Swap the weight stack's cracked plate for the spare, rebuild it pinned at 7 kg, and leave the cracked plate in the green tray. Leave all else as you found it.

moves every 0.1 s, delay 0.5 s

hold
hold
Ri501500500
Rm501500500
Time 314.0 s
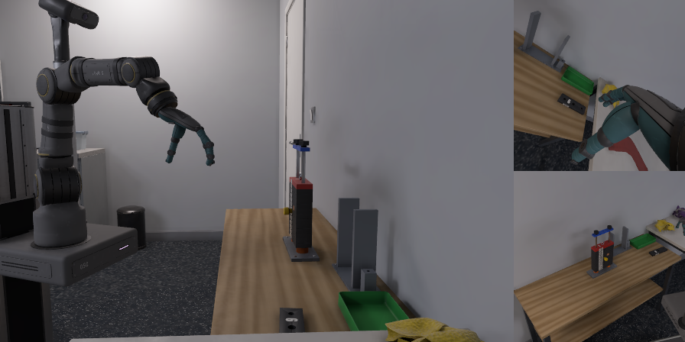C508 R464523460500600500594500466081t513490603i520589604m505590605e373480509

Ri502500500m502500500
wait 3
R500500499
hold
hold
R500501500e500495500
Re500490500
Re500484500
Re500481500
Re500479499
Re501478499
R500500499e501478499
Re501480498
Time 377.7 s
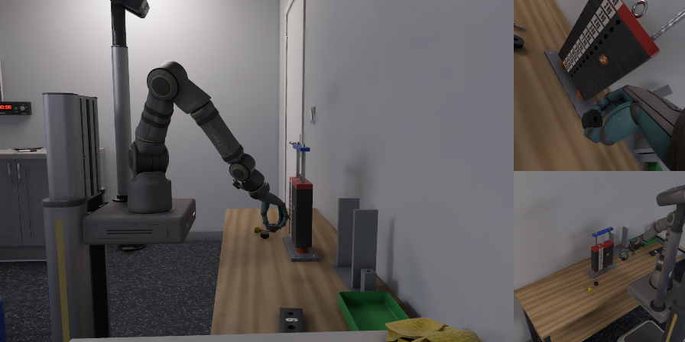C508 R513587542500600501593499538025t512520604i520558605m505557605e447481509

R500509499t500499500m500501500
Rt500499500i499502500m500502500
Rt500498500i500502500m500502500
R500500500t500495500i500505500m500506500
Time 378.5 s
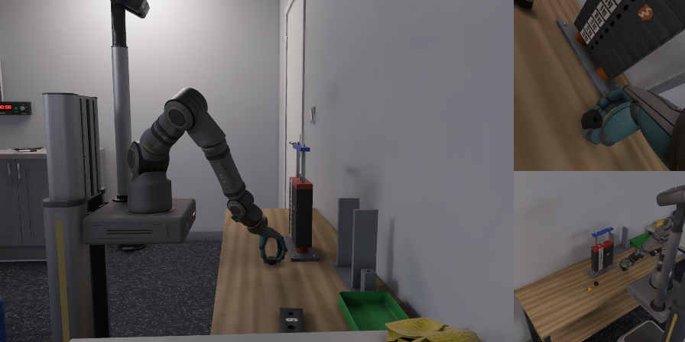C508 R512607541500600500593500538030t512517604i520561605m505559605e456495502

R501490500
R501478500
R501462501
R500451503500501500500t501500500
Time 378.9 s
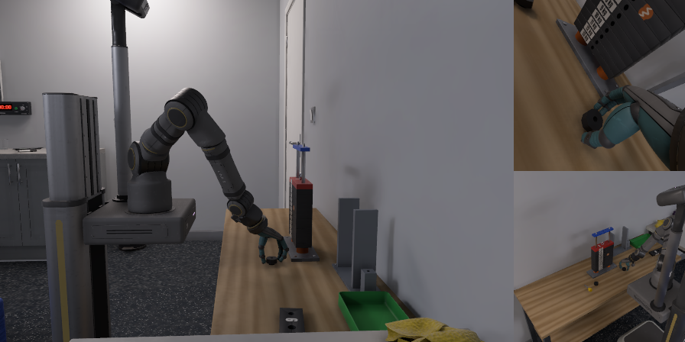C508 R512607541500600500593500538044t512511605i520568605m505568605e456495502

R501443509500502500500
R501440514500503500500t500501500
R502439518500504500500t500501500
R502441519500504500500t500502500i500499500m500499500
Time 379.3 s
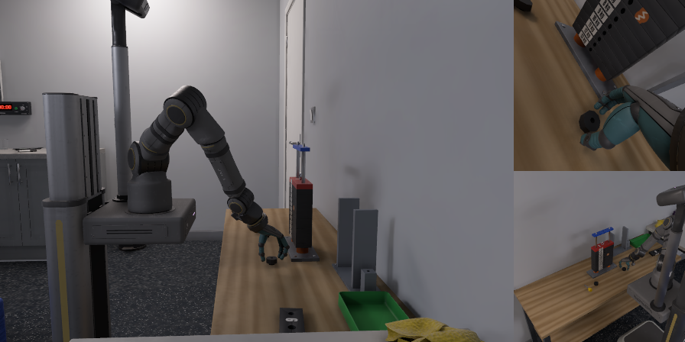C508 R513603541500600500593499538046t512510605i520568605m505568605e453489504

R501448518500504500500t500501500
R501456515500503500500
R501461513501503500500
R502465511501503500500
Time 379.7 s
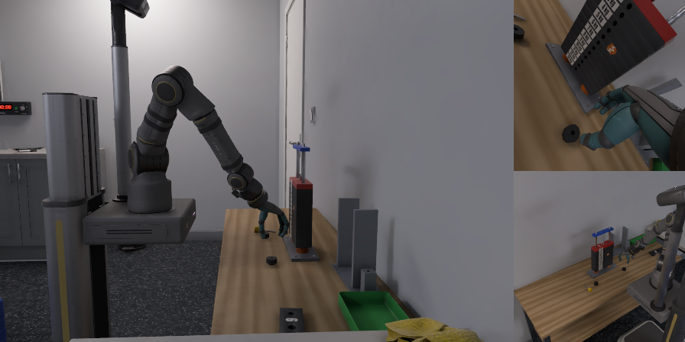C508 R513583544501600500594499535046t513510604i520568605m505568605e441474517

R501469511500503500500
R501472511500503500500
R501471510500503500500
R501464511501504500500
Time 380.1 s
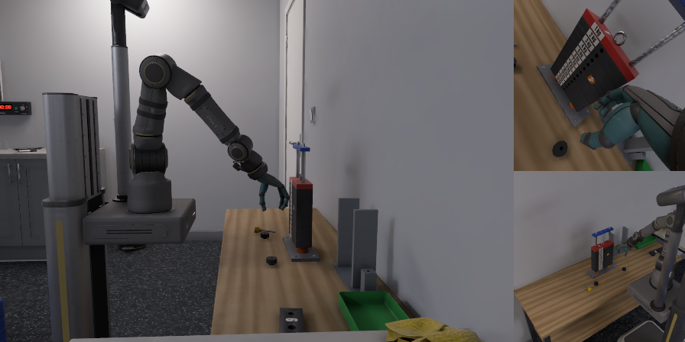C508 R513565550501600500595499531044t513511605i520567605m505568605e430466531

R501453514500506500500
R502444517500508499500
R502439519500509499500
R503438520501510499500
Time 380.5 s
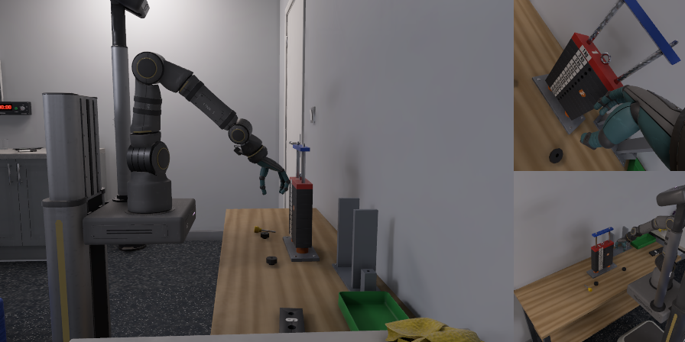C508 R514554554501600500596499527044t513511605i520567605m505568605e423464537

R504439521501510499500
R511445522500509500500
R522456522500507500500
R536471522500505500500
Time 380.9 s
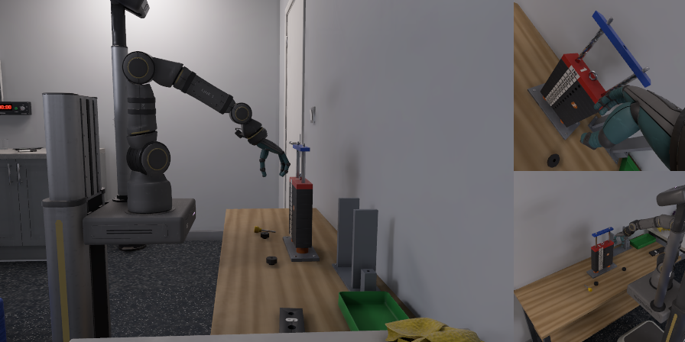C508 R514538559502600500598499520044t513511605i520567605m505568605e416465535

R548486522
R550499519
R544508515
R531516510
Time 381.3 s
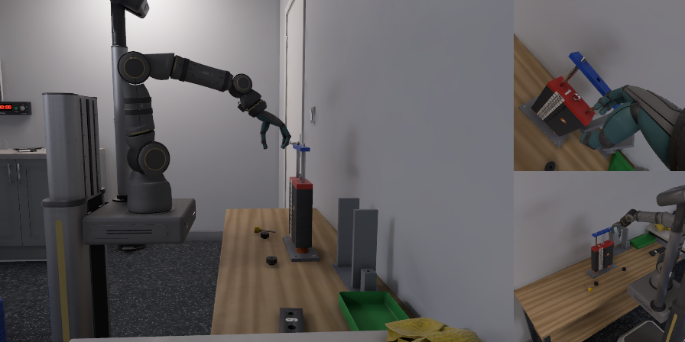C508 R516517567502600500600498508044t513511605i520567605m505568605e416464538

R517522505
R507525501t500505500i500494500m500494500
R502523499t500511500i500489500m500489500
R500517498t500512500i500488500m500488500
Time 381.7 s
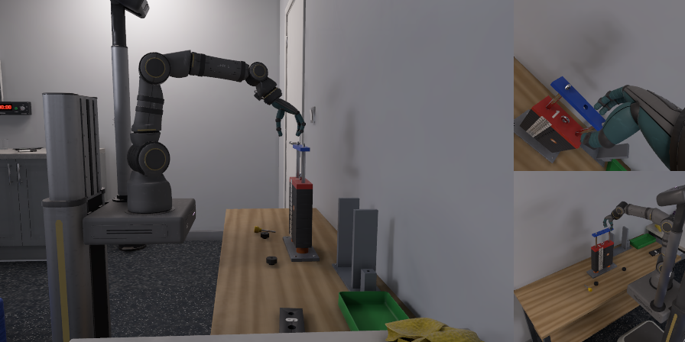C508 R533513575502600500600498505044t513511605i520567605m505568605e431465549

Rt500511500i500488500m500488500
R500503499t500504499i500497499m500498499
Rt501518494i499492497m500493496
Rt503530488i498486494m500487493
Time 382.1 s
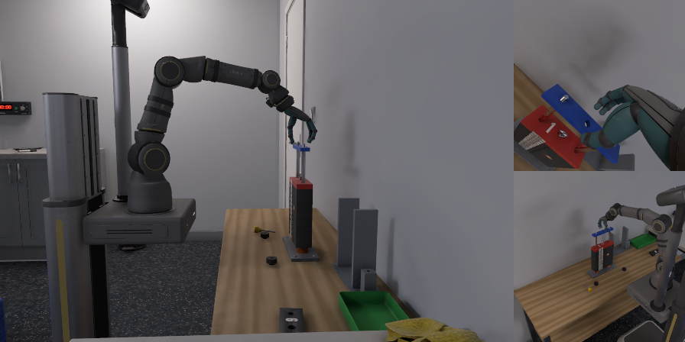C508 R538520576502600500600498505038t513513605i520564606m505564605e435466551

Rt504533486i497483494m499485493
Rt504533486i497482494m499484493
hold
hold
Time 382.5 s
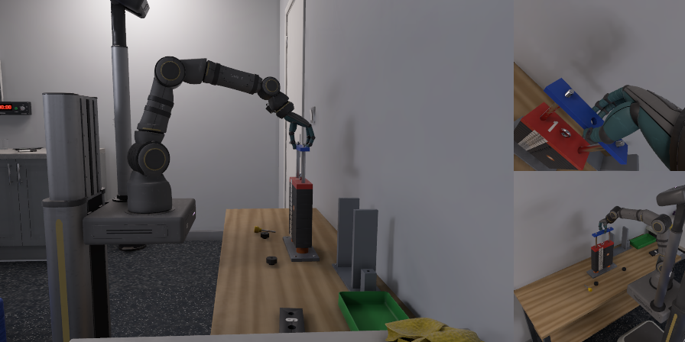C508 R538522576503600500600497505026t513519605i520557606m505557606e435466551

hold
R500500499
R500498499
R500494499
R500489499
R500484499
R500482499
R500481499
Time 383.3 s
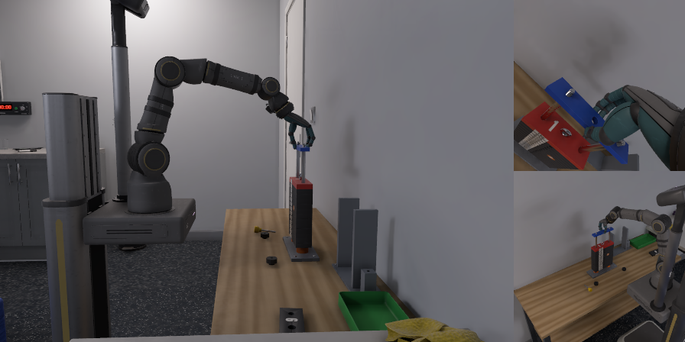C508 R538522576502600500600498505024t513521604i519557605m505557605e435466551

R500483499
R500488499
hold
hold
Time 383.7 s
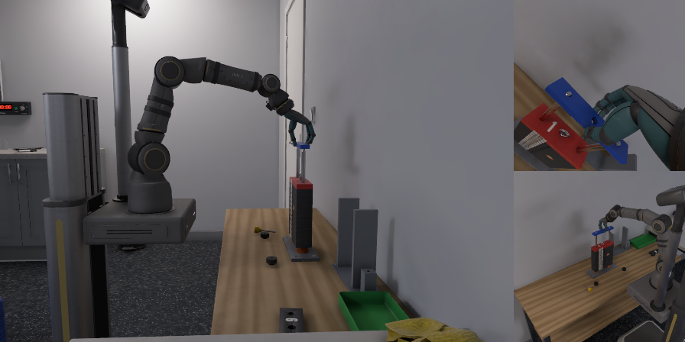C508 R538519576502600500600498505024t513521604i519557605m505557605e435466551

hold
hold
hold
hold
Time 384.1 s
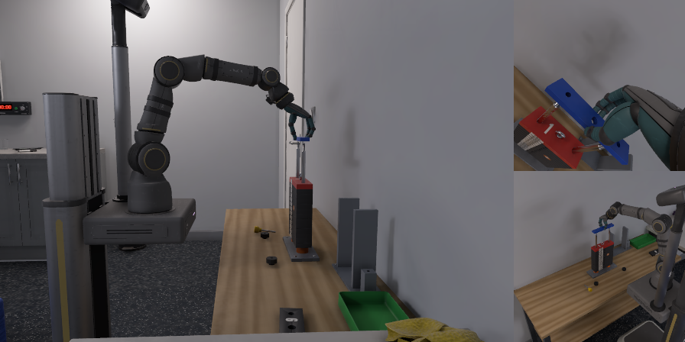C508 R538514576503600500600497505024t513521604i519557605m505557605e435466551

R499498499
hold
hold
hold
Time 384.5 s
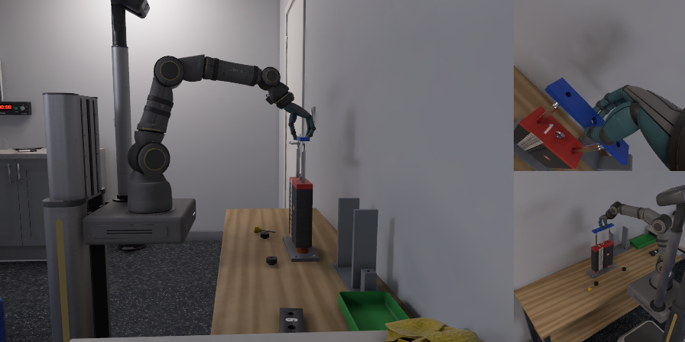C508 R538515576502600500600498505024t513521604i519557605m505557605e435466551

R493497495
R484496489
R470496480
R459500472
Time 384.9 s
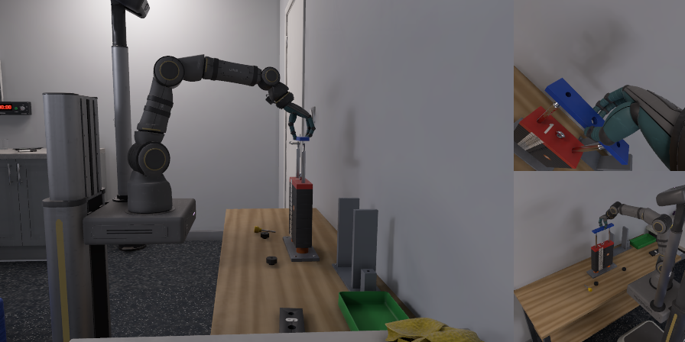C508 R537514576502600500600498505024t513521604i519557605m505557605e435466551

R457510464
R463522460e463500469
R477537459501500500500
R490548461
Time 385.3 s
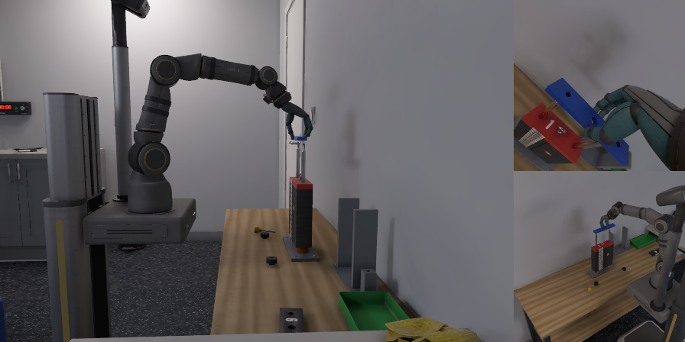C508 R533514573503600500600497505024t513521604i519557605m505557605e430465548

R499554462
R502555463500500500500
R503555464501499499500
R503553465
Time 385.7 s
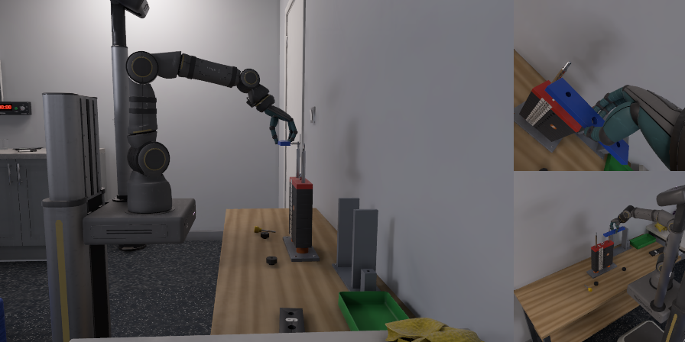C508 R519523558503600501600497505024t513521604i519557605m505557605e417464537

R503544470
R503533475
R504524480
R504521482
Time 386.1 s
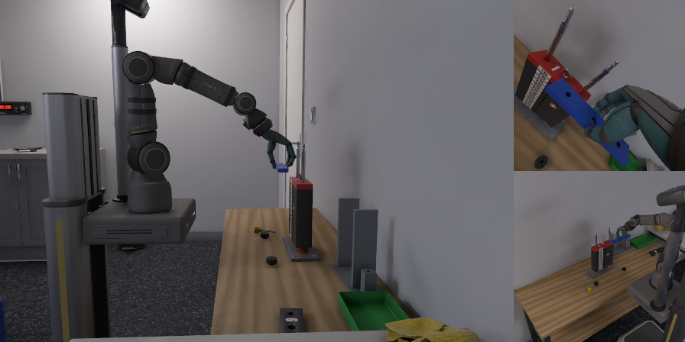C508 R519543546504600502600496506024t513521604i519557605m505557605e420464537

R506524482
R508535477t502533486
R511546470500500499500e557523523
R513553465
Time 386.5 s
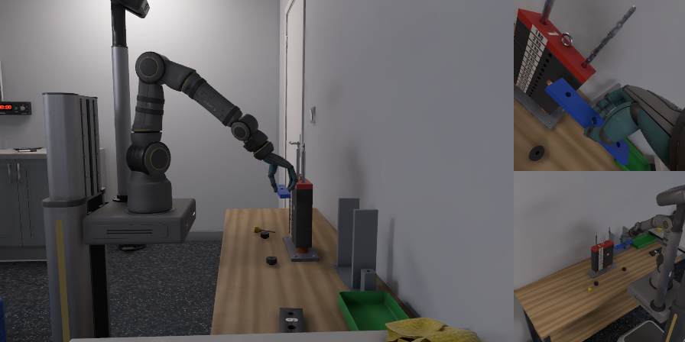C508 R520554538504600502600496506024t513521604i519557605m505557605e429465543

R514555463501500498500
R513555463
R512555464
R511556469
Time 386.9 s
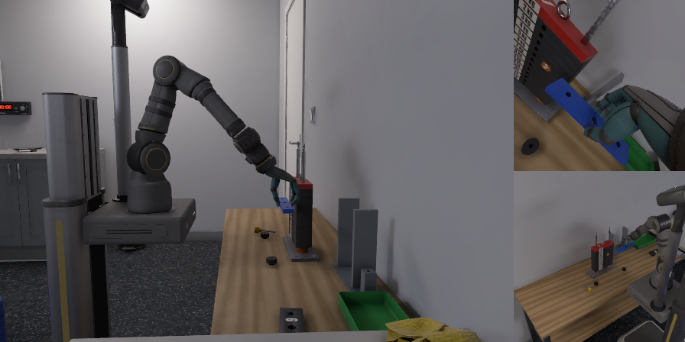C508 R523569529504600502600496506024t512521604i519557605m505557605e443469552

R509555476500499499500
R505548486
R502539494t503524492i499487496m499488496
R501527500t501507498i500496499m500496499
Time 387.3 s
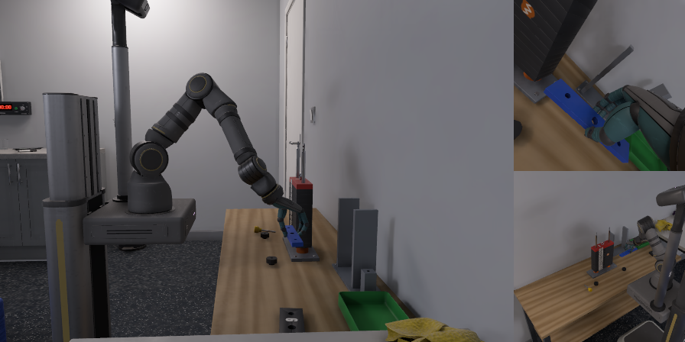C508 R527586518505600503600495506024t512521604i519557605m505557605e465484553

R500517501t500499500i500501500m500501500
R500508501t500499500i500502500
R500502500t500499500i499502500m500502500
Rt500499500i500502500m500502500
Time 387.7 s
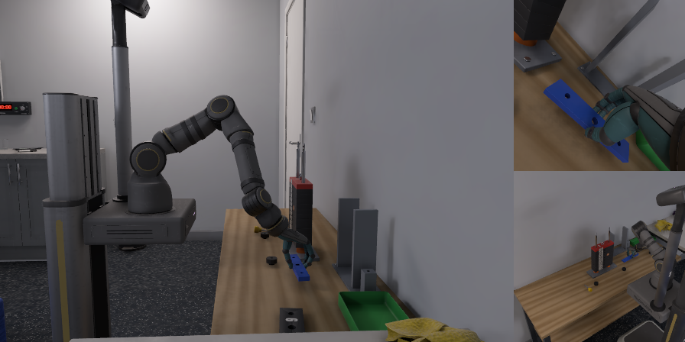C508 R529604512505600503600495507024t511521604i520557605m505557605e477499549

Rt500494500i500506500m500506500
Rt501490500i500508500m500509500
Rt501489500i500506500m500506500
Rt502491500
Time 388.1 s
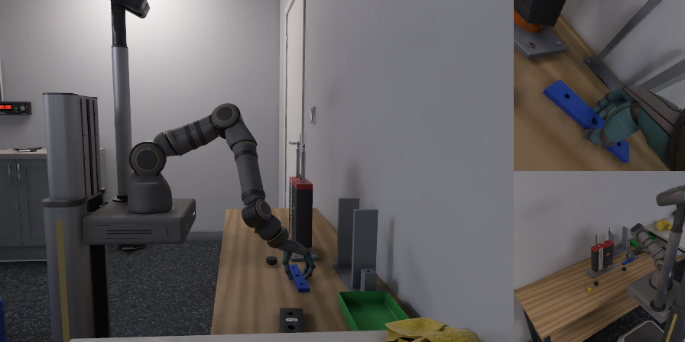C508 R529608512506600503600494507029t511518604i520559605m505559605e479502549

hold
R500494500
R500484500i500501500m500501500
R500469502t500501500
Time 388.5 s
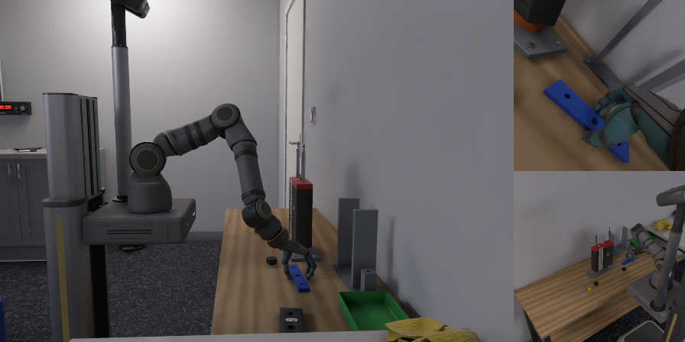C508 R529608512505600503600494507042t512512604i520566605m505567605e479502549

R498457505i500502500m500502500
R494451514t499501500i500503500m500503500
R490450527500501501500t499501500i500502500m500501500
R487453537t500497500i500504500m500504500
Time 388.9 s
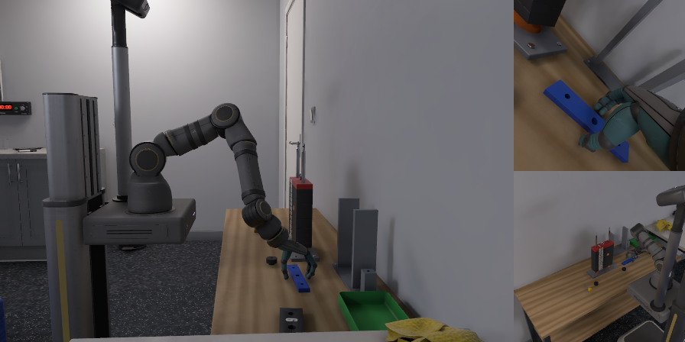C508 R529607512505600503600494507048t513507604i520567605m505568605e478501549

R485454543t500501500i500501500m500501500
R484455545500500501500t500495500i500505500m500506500
R484455545500500502500t500499500i500501500m500501500
R486460541t500495500i500504500m500504500
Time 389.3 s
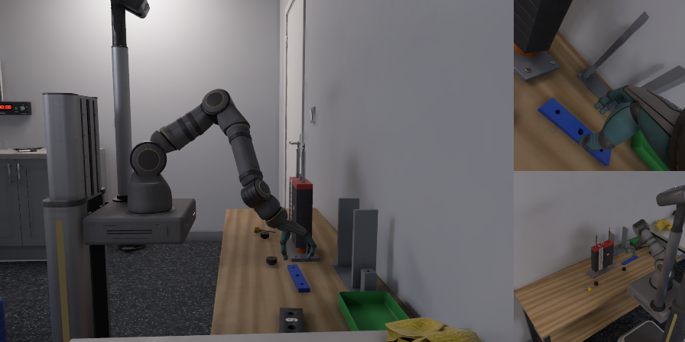C508 R528591516505600503600494507050t513508604i520570605m505570605e469487553

R489465535t500497500
R491470530499501501500
R493474525
R495479519
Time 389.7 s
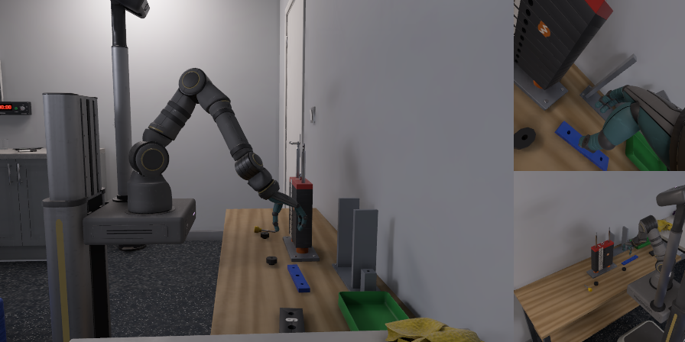C508 R522575532504600502600496506056t513505604i520574606m505574605e449472554

R496485515500500501500
R497488512
R497489511
R497489511
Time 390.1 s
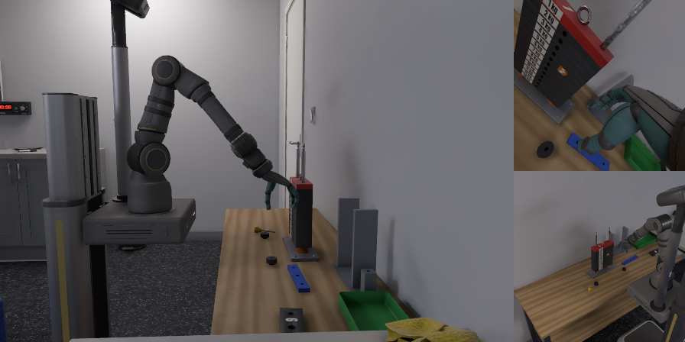C508 R518563543503600501600497505061t513502604i520576606m505576605e433466548

R498489510
R498488510
R496484515
R493474526500501501500
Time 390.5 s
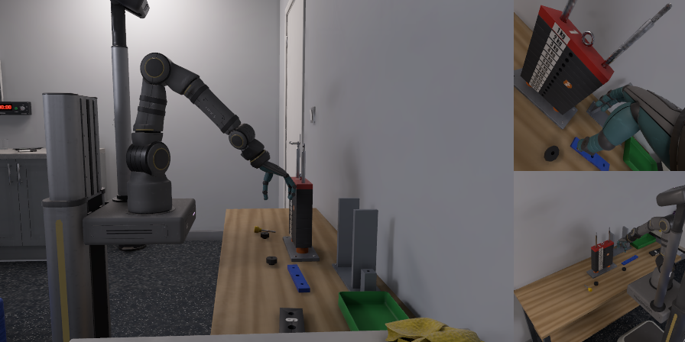C508 R517559548502600501600498506061t513502604i520576606m505576605e428465543

R492464535
R495460540499501501500e488500491
R506464539499501501500
R523476534
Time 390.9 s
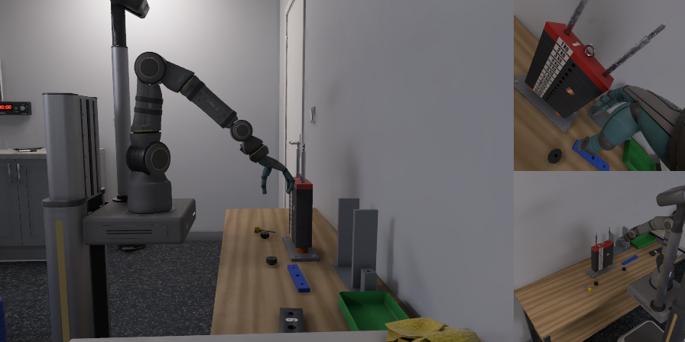C508 R516554553502600501600498506061t513502604i520576606m505576605e424464540

R540487528
R551497522
R552501516
R544503511
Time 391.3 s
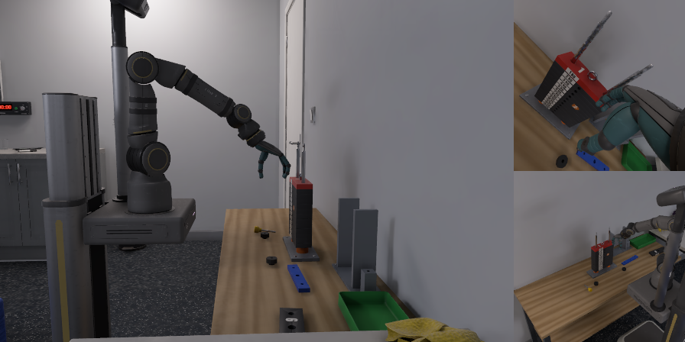C508 R514542565501600500600499504061t513502604i520576606m505576605e420464537

R532503506
R518502502
hold
hold
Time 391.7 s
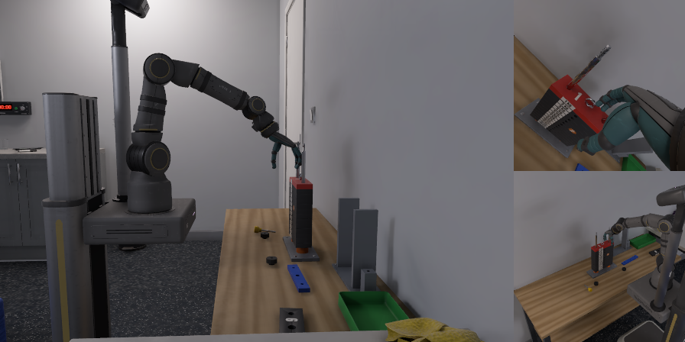C508 R529539574500600500600500504061t513502604i520576606m505576605e432465551

hold
R500509499
R500519499
R499527499500500501500
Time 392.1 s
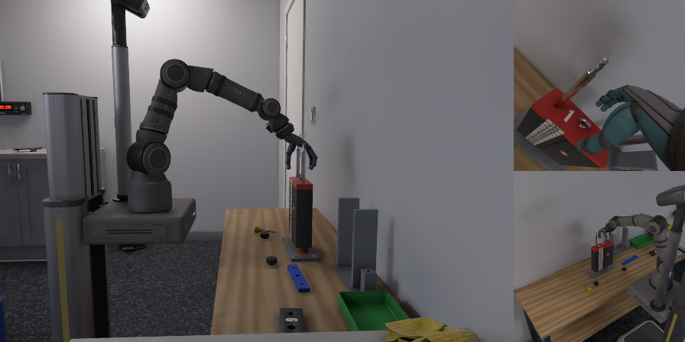C508 R538540576500600500600500504061t513502604i520576606m505576605e438468557

R500529498t500504500i500498500m500497500
R500526498t500509500i500493500m500492500
R500520499t500513500i500489500m500488500
Rt500512500i500489500m500488500
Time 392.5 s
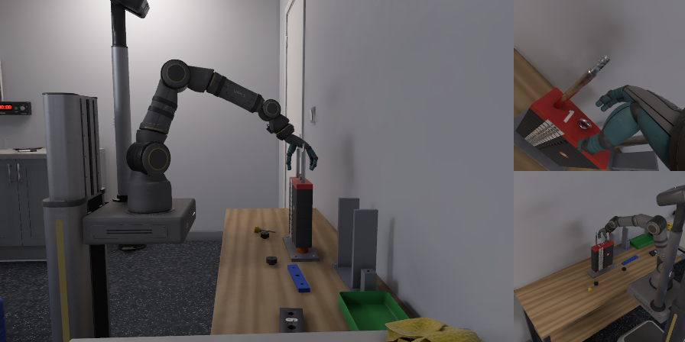C508 R538543576501600500600499504061t513502604i520576606m505576605e439468557

R500505499t500507500i500498500m500497499
Rt502525496i499491499m500490497
Rt504540487i498482497m499482494
Rt505544483i498478495m499478493
